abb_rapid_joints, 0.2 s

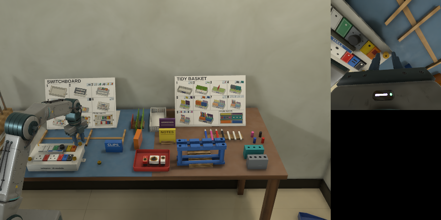R joints -75 32 4 83 -3 65 -65, 178 556 77, 1 0 -100, 58 81 1, 32. Torso joints 320. Base. Camera 727 -669 1064, -6 84 -54, 100 6 -2
MoveAbsJ [-75.4,32.2,4.1,82.6,-2.8,65.2,-64.5], vmax, fine, tool0;
g_MoveTo 32.5;
Set_torso [320.1];
Set_base [0.0,0.0,0.0];

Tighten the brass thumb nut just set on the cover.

MoveAbsJ [-70.2,32.9,12.0,82.4,-7.8,65.7,-93.5], vmax, fine, tool0;
